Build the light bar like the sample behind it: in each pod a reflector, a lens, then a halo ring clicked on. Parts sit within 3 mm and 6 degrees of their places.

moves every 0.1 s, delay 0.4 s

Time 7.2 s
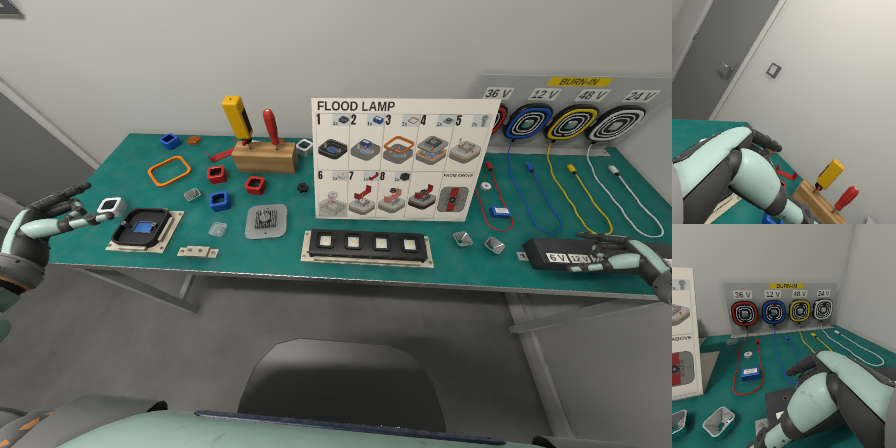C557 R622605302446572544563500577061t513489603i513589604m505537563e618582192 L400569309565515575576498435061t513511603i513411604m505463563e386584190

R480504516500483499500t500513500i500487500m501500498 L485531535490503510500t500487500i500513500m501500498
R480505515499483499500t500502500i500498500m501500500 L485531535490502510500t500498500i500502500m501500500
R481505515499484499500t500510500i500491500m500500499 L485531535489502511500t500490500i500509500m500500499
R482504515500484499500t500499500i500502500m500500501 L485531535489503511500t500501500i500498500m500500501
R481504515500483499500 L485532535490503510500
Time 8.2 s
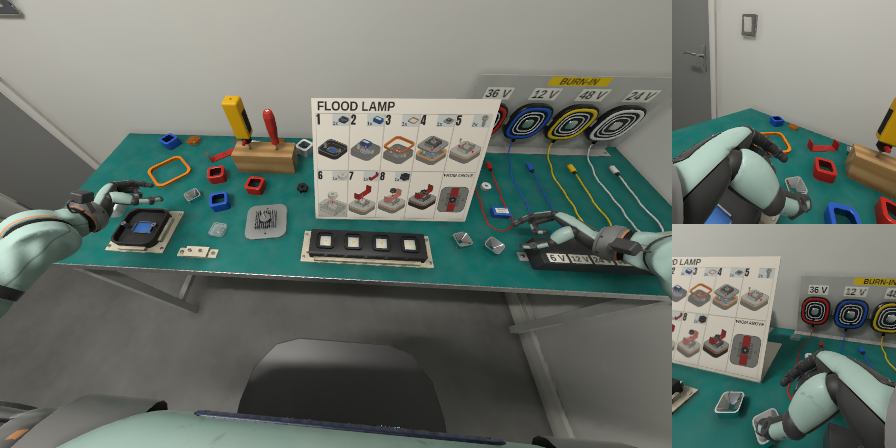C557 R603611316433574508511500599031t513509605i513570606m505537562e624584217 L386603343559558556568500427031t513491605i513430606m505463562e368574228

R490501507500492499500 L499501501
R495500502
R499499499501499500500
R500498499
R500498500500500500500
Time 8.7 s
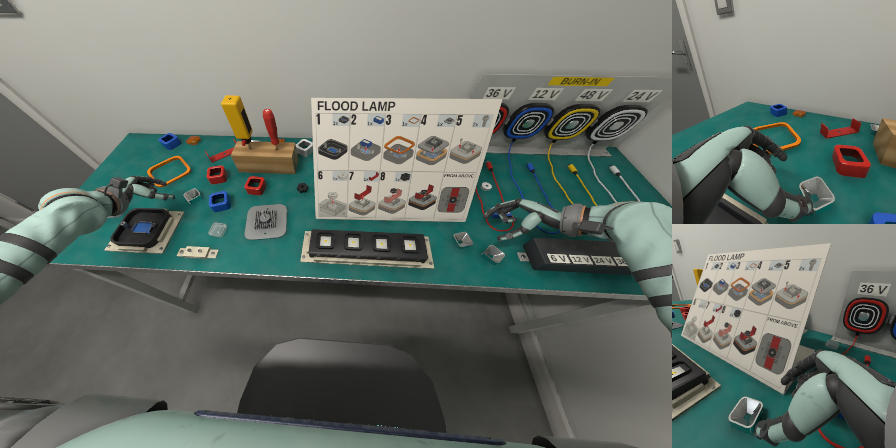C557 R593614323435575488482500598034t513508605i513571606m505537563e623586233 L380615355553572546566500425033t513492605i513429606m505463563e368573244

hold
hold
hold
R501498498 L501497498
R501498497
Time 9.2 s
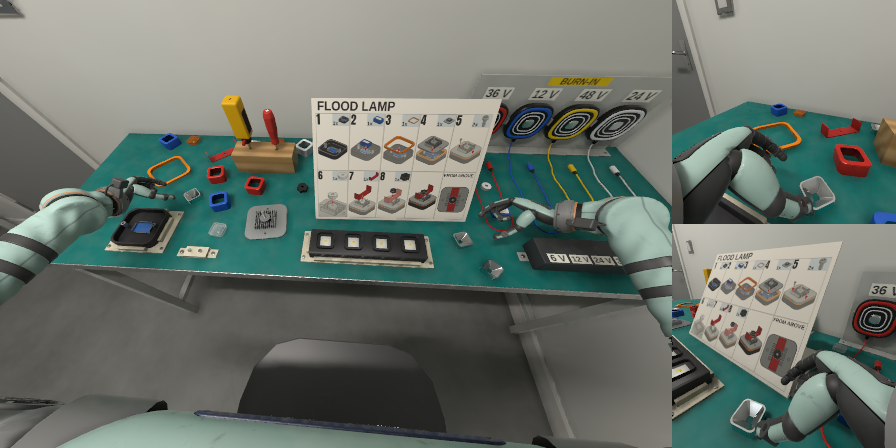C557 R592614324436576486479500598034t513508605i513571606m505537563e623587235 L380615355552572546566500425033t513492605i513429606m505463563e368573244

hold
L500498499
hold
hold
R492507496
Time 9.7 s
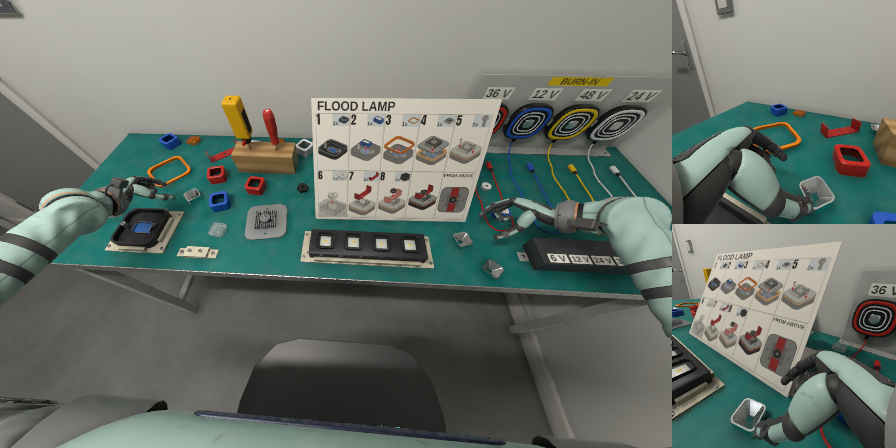C557 R592614324436576486479500598034t513508605i513571606m505537563e623587235 L380615355552572546566500425033t513492605i513429606m505463563e368573244

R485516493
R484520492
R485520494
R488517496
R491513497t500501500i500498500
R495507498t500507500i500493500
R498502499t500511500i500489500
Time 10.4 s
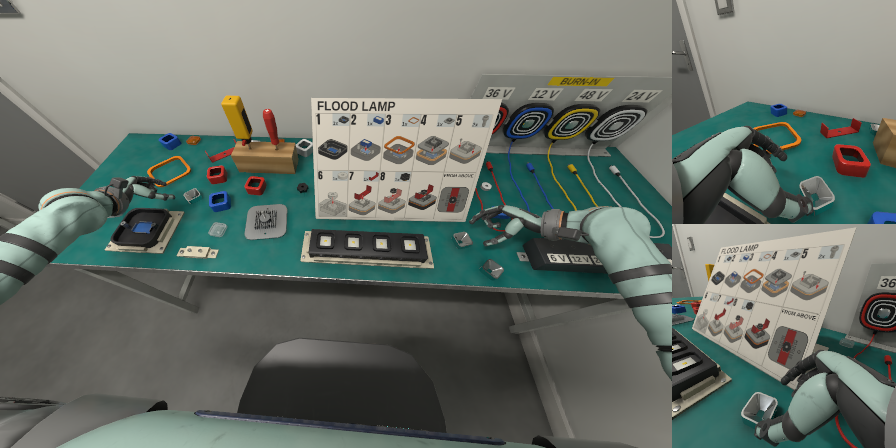C557 R588619322436576486479500598034t513508605i513571606m505537563e621590232 L380615355552572546566500425033t513492605i513429606m505463563e368573244

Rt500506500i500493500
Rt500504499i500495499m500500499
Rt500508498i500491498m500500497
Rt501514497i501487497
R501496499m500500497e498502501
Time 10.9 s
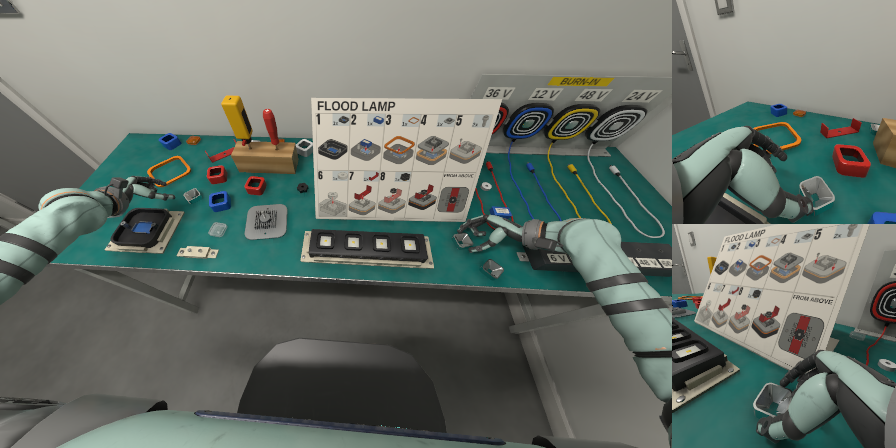C557 R583627321436576486479500598029t513511605i513567606m505537563e618594231 L380615355552572546566500425033t513492605i513429606m505463563e368573244

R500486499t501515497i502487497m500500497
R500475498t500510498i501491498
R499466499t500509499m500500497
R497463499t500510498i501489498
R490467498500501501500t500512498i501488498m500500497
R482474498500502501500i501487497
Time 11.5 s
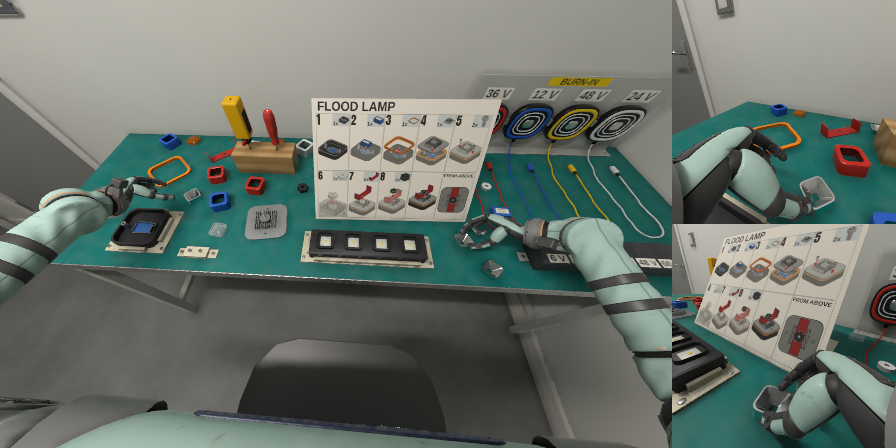C557 R582625321436576486479500598019t513518604i513560605m505537559e618594232 L380615355552572546566500425033t513492605i513429606m505463563e368573244

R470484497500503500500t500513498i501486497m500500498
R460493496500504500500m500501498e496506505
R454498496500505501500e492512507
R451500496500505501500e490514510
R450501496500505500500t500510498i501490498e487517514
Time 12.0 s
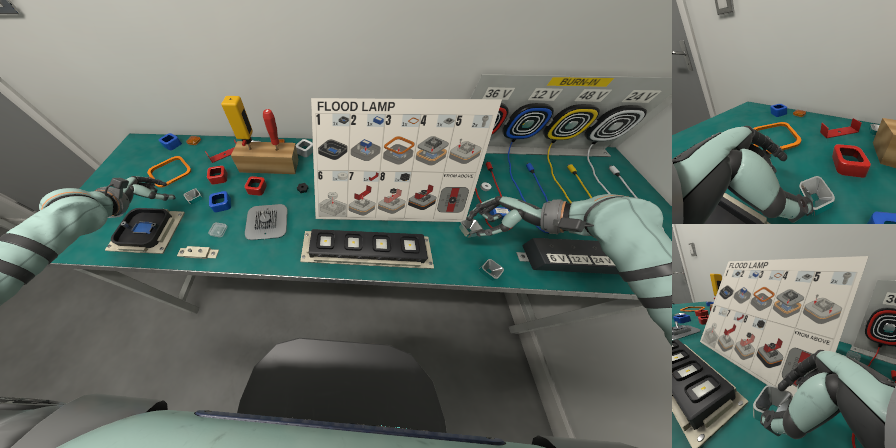C557 R578608321436576487481500598018t513518604i513560605m505537555e624585232 L380615355552572546566500425033t513492605i513429606m505463563e368573244

R451501496500506500500t499495501i499507501m500499509e483520516
R451502496500506501500e478523518
R457501497501505501500e476523517
R477499498m500500503e486513509
hold
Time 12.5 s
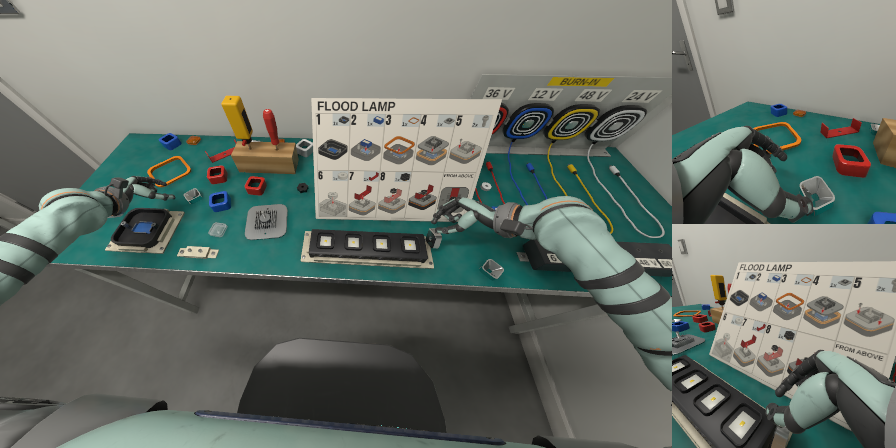C557 R553607319435576493490500599003t513528603i514549603m505538553e620591237 L380615355552572546566500425033t513492605i513429606m505463563e368573244

R502499498500500500500t501499500
hold
R501499499
hold
R504499499500502500500t500494500i500506500
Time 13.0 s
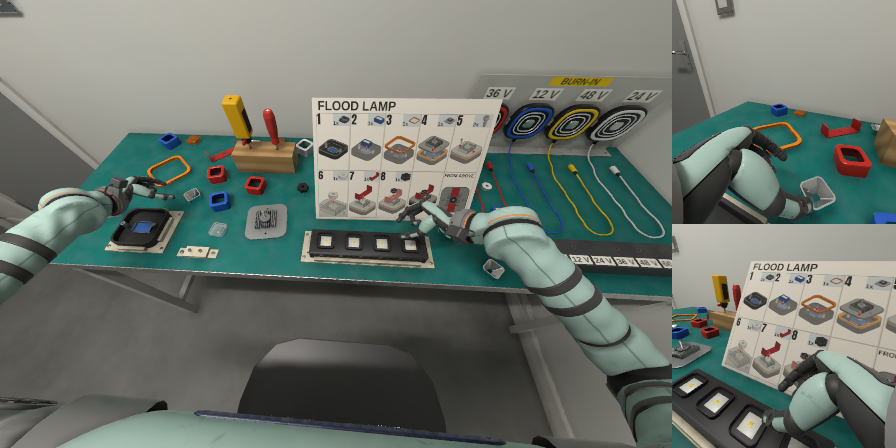C557 R536608318435576498496500600016t512520605i513559605m505537562e612599243 L381615355552572546566500425033t513492605i513429606m505463563e368573244

R510499498500507500500t500488500i500511500
R517500498500511500500
R523501497500515500500t500493500
R525501497500517500500i500503500
R525501498500517500500
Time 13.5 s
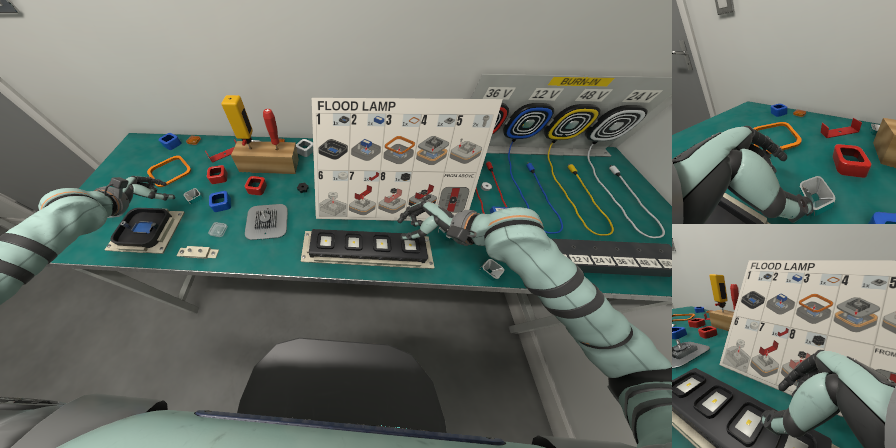C557 R537608318435576500499500600020t513517605i513562605m506536562e612599242 L381615355552572546566500425033t513492605i513429606m505463563e368573244

R525502498500517500500
R525502498501517500500
R525501498501517500500
R525501498500517500500
R524502498500517500500
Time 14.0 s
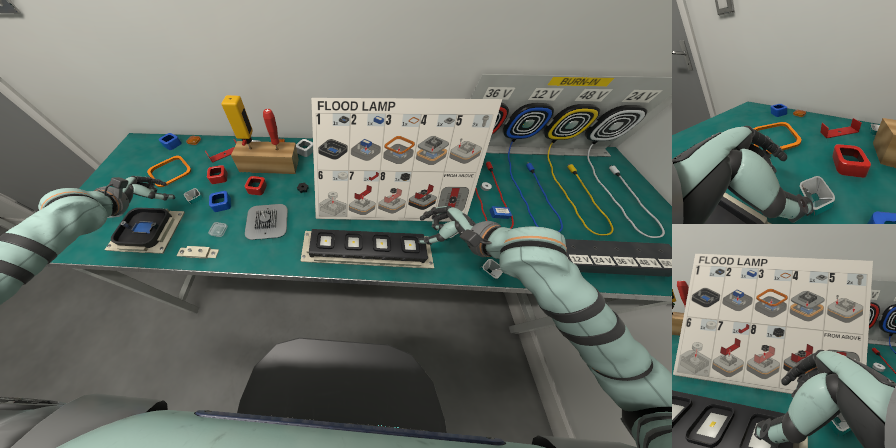C557 R549609318437575518528500596034t513508605i512571605m506536562e612601232 L380615355552572546566500425033t513492605i513429606m505463563e368573244

R524502498500518500500
R524501498500518499500
R524501498500517499500
R524501498500517500500
R524502498500517500500
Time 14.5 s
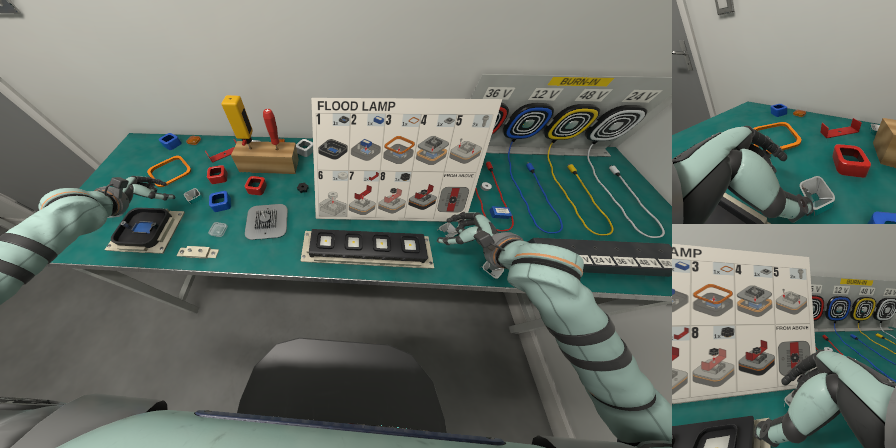C557 R563610318446575538558500582034t513507605i512571605m506536562e608605222 L381615355552572546566500425033t513492605i513429606m505463563e368573244

R521501499500515500500
R515501499500511500500
R509500499500507499500
R504499499
hold
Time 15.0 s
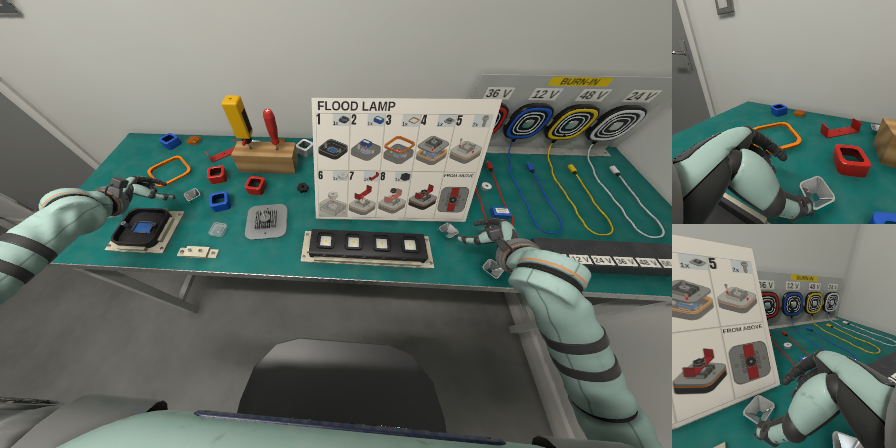C557 R577612318461575553581500559034t513507605i512571605m506536562e601611218 L381615355552572546566500425033t513492605i513429606m505463563e368573244

hold
R496507503
R491514508500501500500
R489518510
R488519510500501501500e492505507
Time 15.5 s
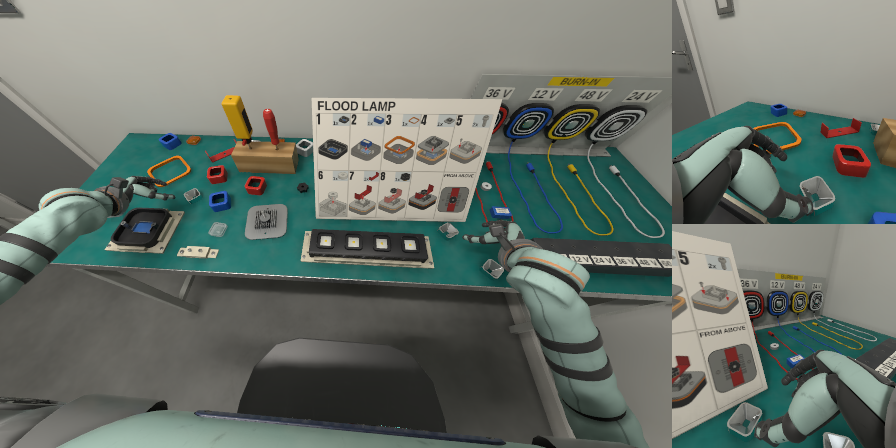C557 R580612318466576556586500552034t513507605i512571605m506536562e598613218 L381615355552572546566500425033t513492605i513429606m505463563e368573244

R491518510
R494516509
R496513507
R498509505t500503500i500496500
R499505502t500509500i500491500
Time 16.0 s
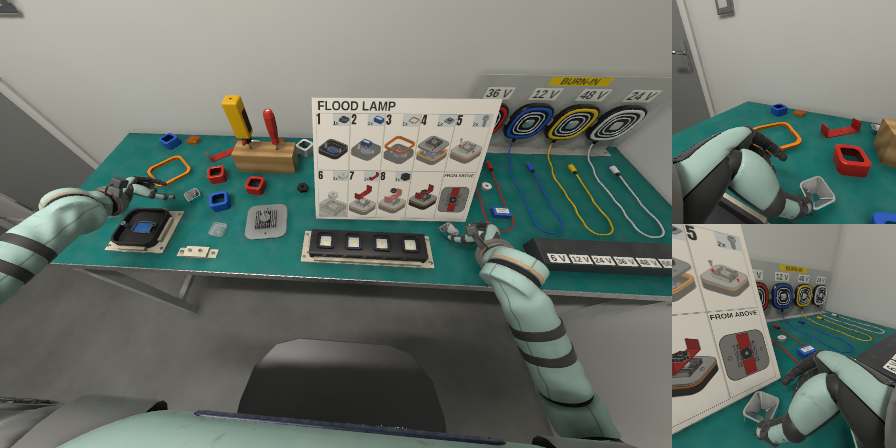C557 R575621323467575557586500550034t513507605i512571605m506536562e594615220 L381615355552572546566500425033t513492605i513429606m505463563e368573244

R500502500t500502500i500498500
R500500500t500505500i501495500m500500499
Rt500511499i501489499m500500497
Rt501515498i502486498
Ri501488498m500500497
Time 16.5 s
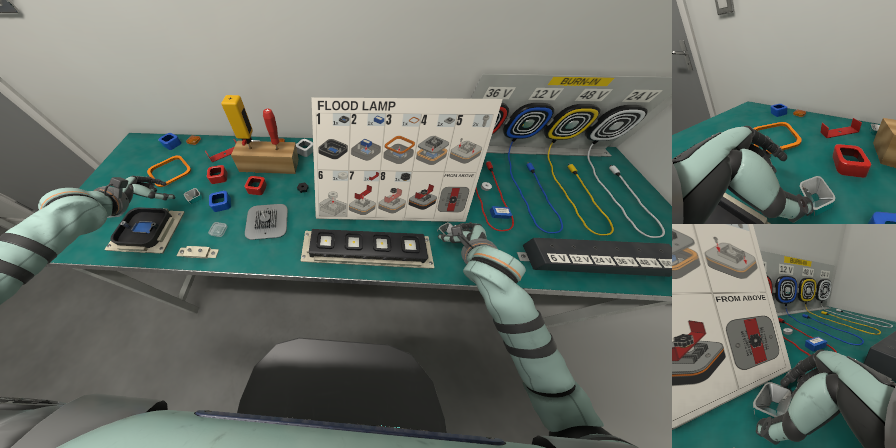C557 R573627327467575557586500550027t513512605i512566605m506536562e592616222 L381615355552572546566500425033t513492605i513429606m505463563e368573244

R501496499t501514497i501486497m500500497
R501485499t501514497
R500472499t501512498i501488498m500500497e500499511
R500464499t500508499i501492499e500499516
R497462498500498500500m500500497
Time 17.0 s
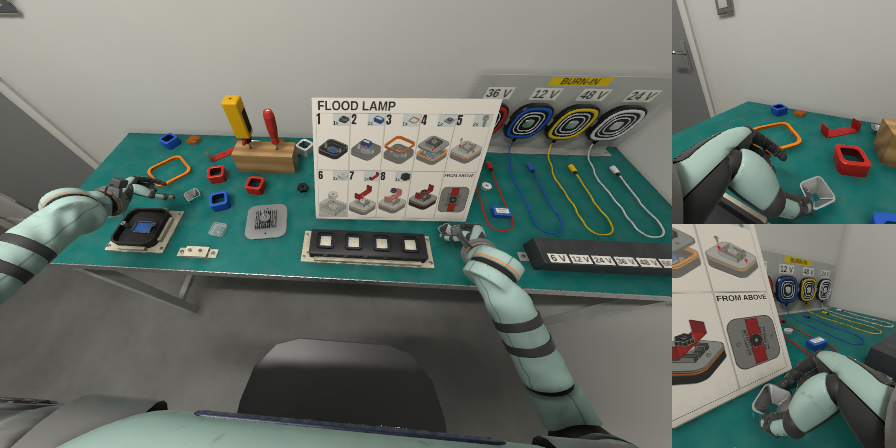C557 R573627327467575557586500550022t513516605i513563605m506537559e592616223 L381615355552572546566500425033t513492605i513429606m505463563e368573244

R490467497500495500500t500510498i501489498
R483476497500492500500i501488497
R473487496500488500500
R465495494500484500500t500511498i501487497m500501499e502499506
R461499494500482500500t500512497e505498505
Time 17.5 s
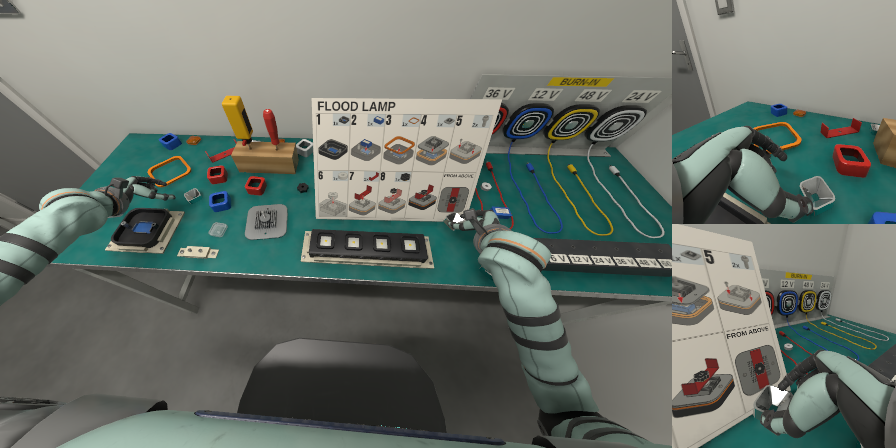C557 R572611326465575556585500552018t513518604i513561605m506537555e591616229 L381615355552572546566500425033t513492605i513429606m505463563e368573244

R460502494500482500500t500513497i502485497e503498505
R460502494500482501500t500514497i502486497e502498506
R460502494500481501500
R459502494500481501500t500510498i501491498
R459502494500481501500t500490502i499511502m500499507
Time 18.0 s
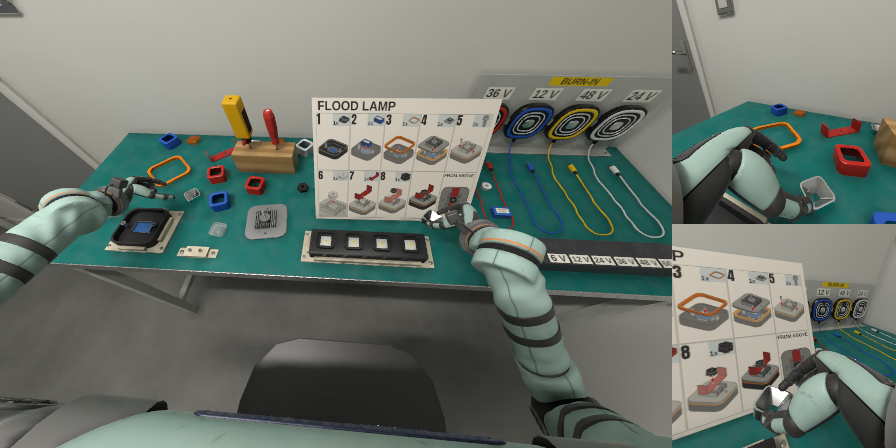C557 R553607324453576545568500573018t513518604i512561605m506538553e590616234 L381615355552572546566500425033t513492605i513429606m505463563e368573244

R460502494500482501500t499488503
R474500496500488500500i499510502
Rm500500505
R500499499500499501500
hold
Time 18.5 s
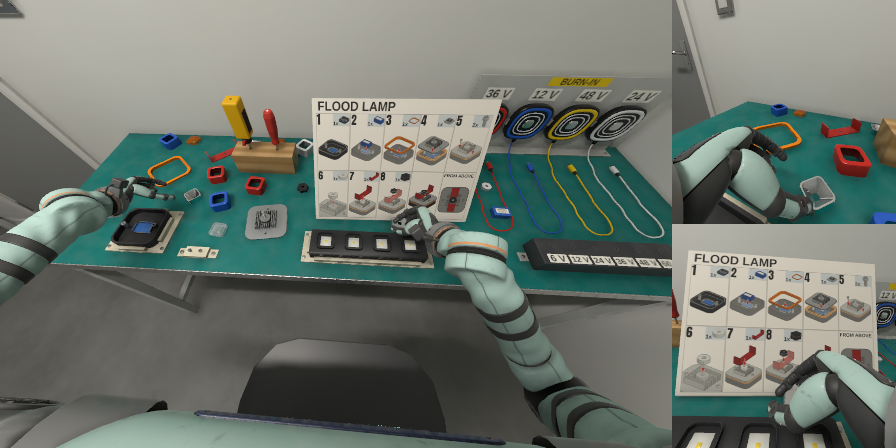C557 R530608320440576526539500592006t513526603i514553604m506537556e589616239 L381615355552572546566500425033t513492605i513429606m505463563e368573244

hold
R513500499500505500500t501498500i500502500
R527501498500510500500t501492500i500508500
R537502497500514500500t500489500i500511500
R544502497500517500500
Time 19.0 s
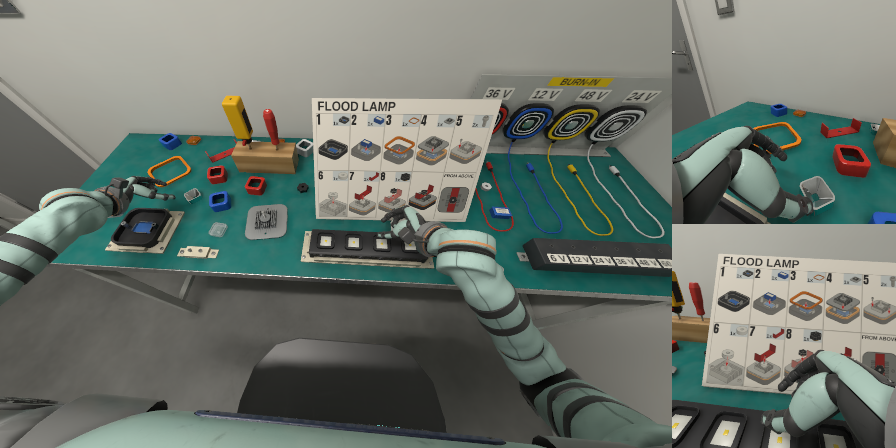C557 R525609320438575521532500595017t512519605i513560605m506536563e588616242 L381615355552572546566500425033t513492605i513429606m505463563e368573244

R547503497500518500500
R547503498501518500500e506499478
R547503498501519499500e505498481
R547503498500519499500e502499483
R546503498500519500500e500499485
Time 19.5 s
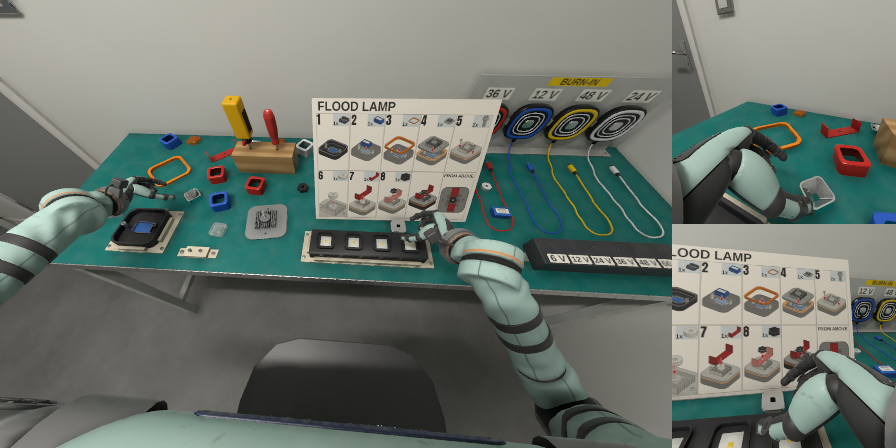C557 R543610319444575535554501584032t512509605i513570605m506536563e591616233 L381615355552572546566500425033t513492605i513429606m505463563e368573244

R544504498500518500500
R536503498500515500500
R526501499500511499500
R514500499
hold
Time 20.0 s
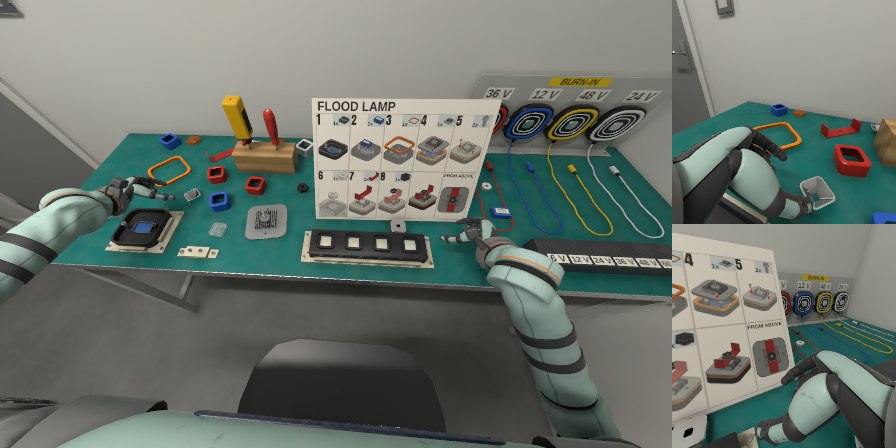C557 R569612319459575552579500561033t512508605i513571605m506536563e594615222 L381615355552572546566500425033t513492605i513429606m505463563e368573244

hold
hold
R509499490500498500500
R519499479500496501500
R527499469500495501500e527475456
R532499463500494500500
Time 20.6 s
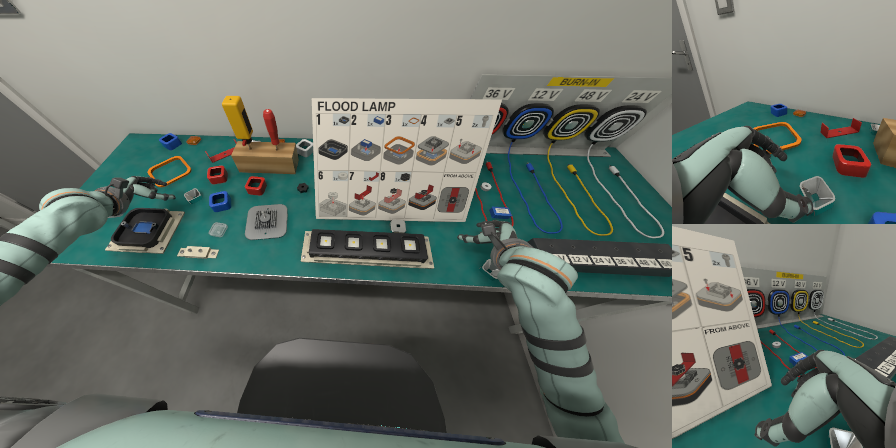C557 R578613319467576556586500551033t512508605i513571605m506536563e593616219 L381615355552572546566500425033t513492605i513429606m505463563e368573244

R534499462501493500500
R532499464501493500500
R525499471500494500500
R517499480500496500500
R510499490
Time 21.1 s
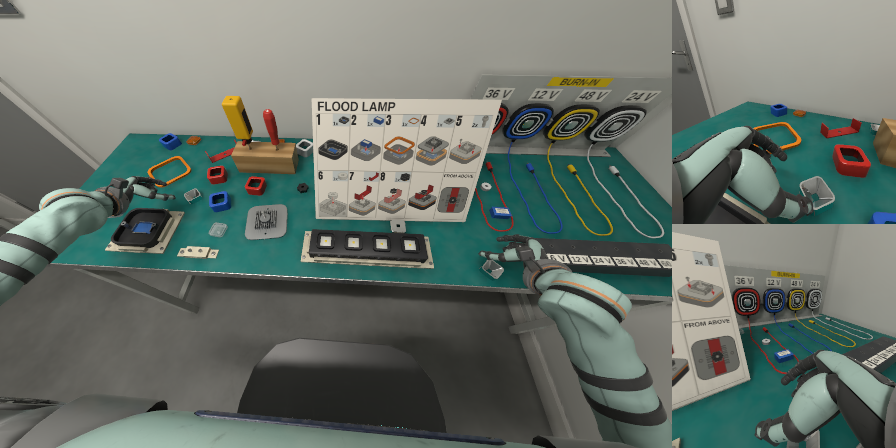C557 R589613307462576554582500557033t512508605i513571605m506536563e603605201 L380615355552572546566500425033t513492605i513429606m505463563e368573244

hold
hold
hold
R496506503
R493514507500499500500
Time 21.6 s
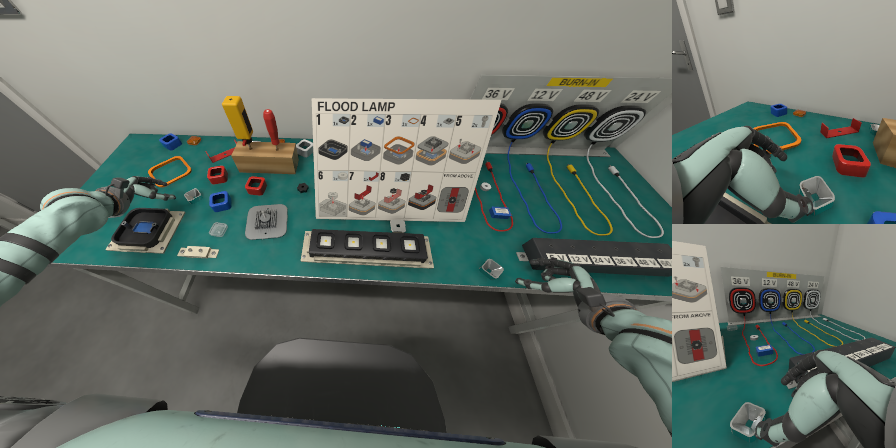C557 R600613294458575550576500565033t512508605i513571605m506536563e608589183 L381615355552572546566500425033t513492605i513429606m505463563e368573245

R492519509
R491520510
R491518509
R492515508
R494512506
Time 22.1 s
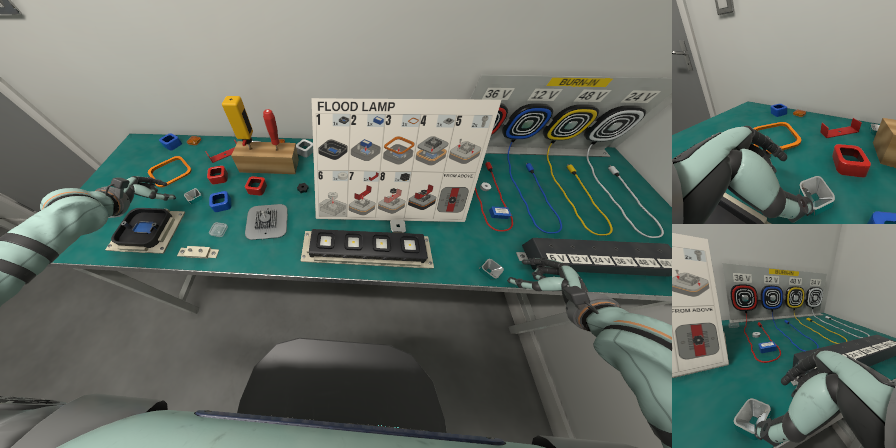C557 R599617295457575550576500565033t512508605i513571605m506536563e607592184 L381615355552572546566500425033t513492605i513429606m505463563e368573245

R496509504t500503500i500497500
R498505502t500508500i500492500
R500501500t500502500i500498500
R500500499t500506499i500494499m500500499
Rt500503500i500496500
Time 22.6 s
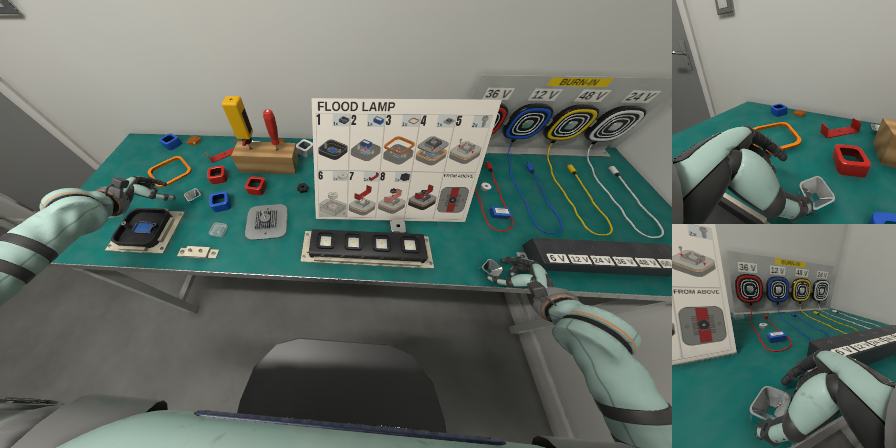C557 R594627301457575550576500565033t512508605i513571605m506536563e601600189 L381615355552572546566500425033t513492605i513429606m505463563e368573244

Rt500504500i500495500
Rt500501500i500499500
R501496499t501507499i501494499m500500499
R501485499t501512498i501489498m500500497
R500472500t501513498i501487498
R499464500t501514497i501486497m500500497
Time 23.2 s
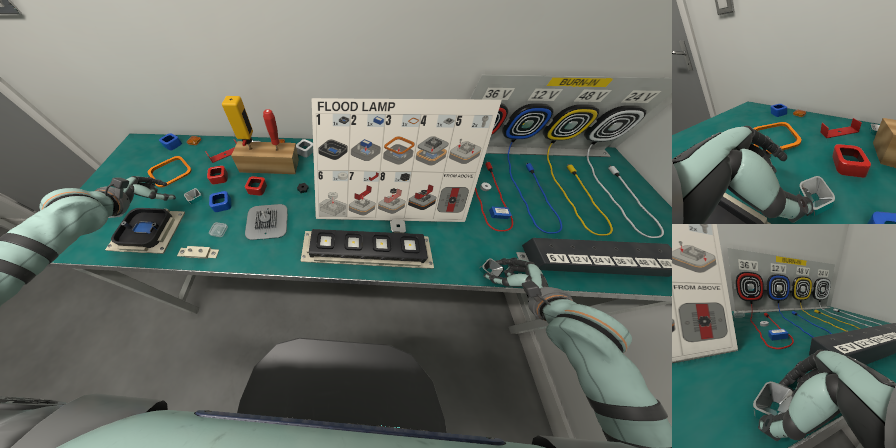C557 R594628301457575550576500565024t513514605i513564605m506536562e600602190 L381615355552572546566500425033t513492605i513429606m505463563e368573244

R496461500500498500500m500500497
R487467502500495500500t501515497
R478476505500492500500m500500497
R466487508500488500500
R456496511500485500500e513500528
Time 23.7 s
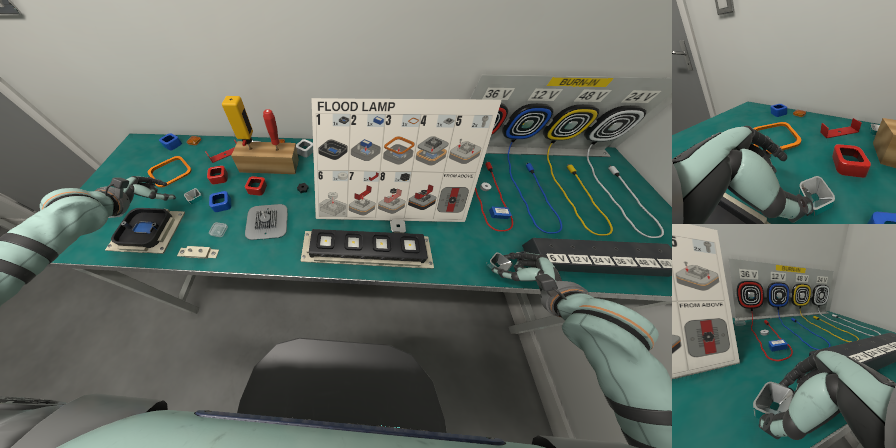C557 R593618301457576550576500565022t513515604i513563605m506536559e604599191 L381615355552572546566500425033t513492605i513429606m505463563e368573244

R451500512501483501500m500500498e514498532
R449502511501482501500e508502536
R449502511500482501500e500510539
R449502512500482501500e495512542
R448502512500482500500t500514497m500501499
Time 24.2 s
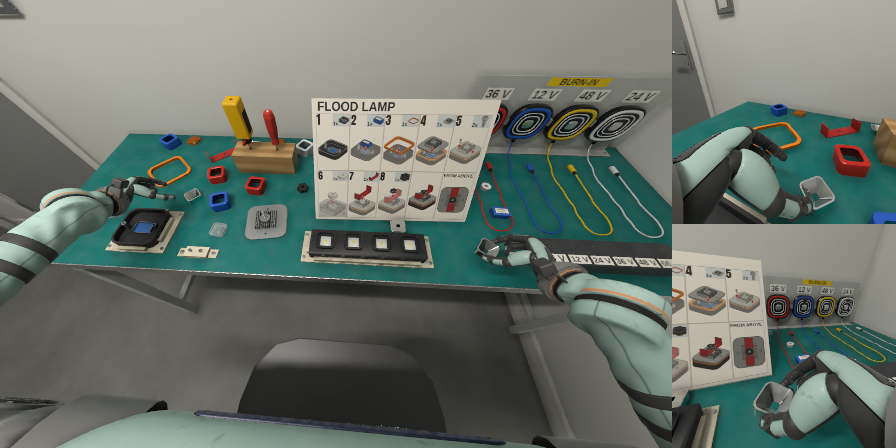C557 R578608305450576541563500578022t513515604i513563605m506537555e613597202 L381615355552572546566500425033t513492605i513429606m505463563e368573244

R448502512500482500500
R449502512500482501500
R451502512500483501500
R460501509500487500500
R472500506500490500500
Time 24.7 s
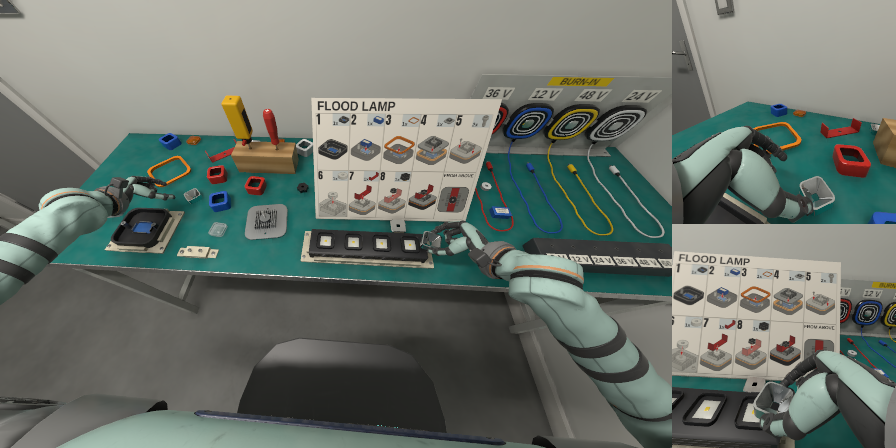C557 R549609311439576523534500594022t513515604i513563605m506537553e612601224 L380615355552572546566500425033t513492605i513429606m505463563e368573244

R486499502
hold
R500499499
hold
R501499499500499501500
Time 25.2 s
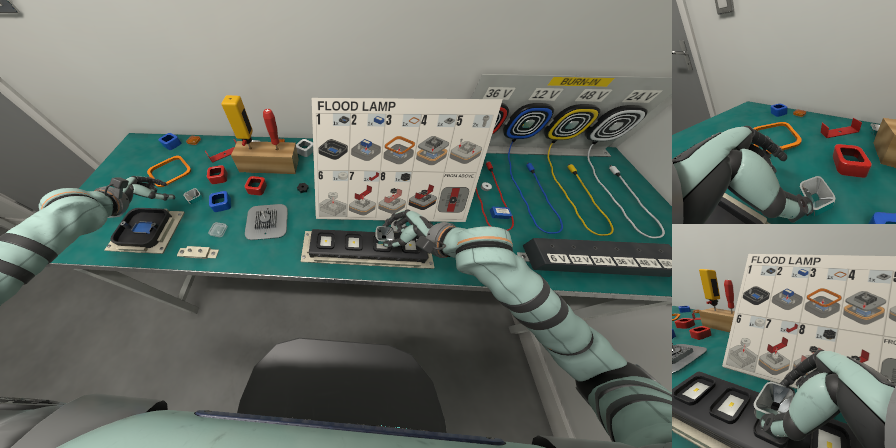C557 R526611316435576505508500600022t512515604i513563605m506538553e605605244 L381615355552572546566500425033t513492605i513429606m505463563e368573244

hold
R495499500
R483501500501501500500
R474503500
R469504501500501501500
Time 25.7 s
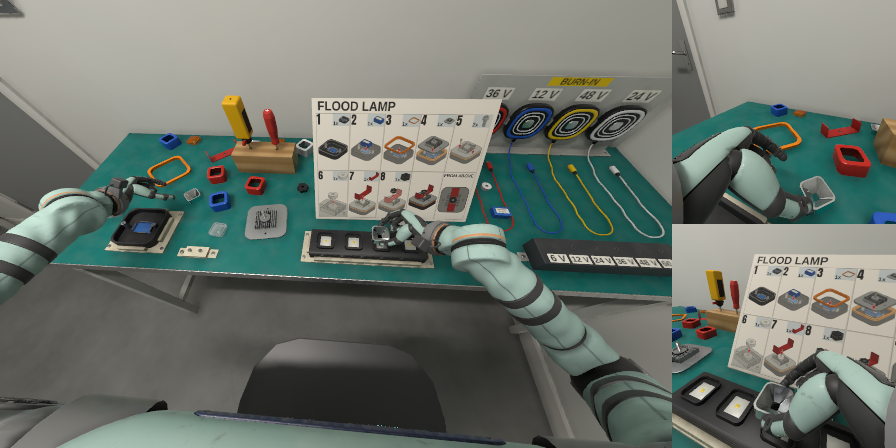C557 R525611317435575504506500600022t512515604i513563605m506538553e604605245 L381615355552572546566500425033t513492605i513429606m505463563e368573244

R473505500
R485508500
R494509499
R499508499
R501507499
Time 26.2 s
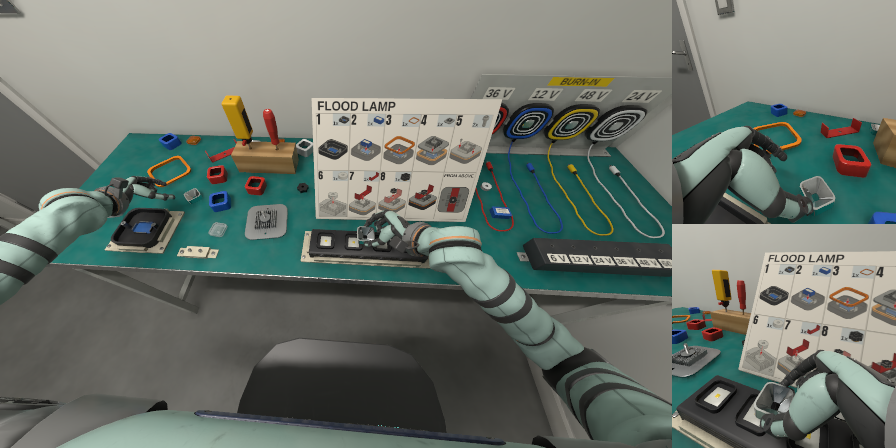C557 R514613317434575505507500600022t512515604i513563605m506538553e595610248 L381615355552572546566500425033t513492605i513429606m505463563e368573244

R501506499
R501504499
hold
R501500499
hold
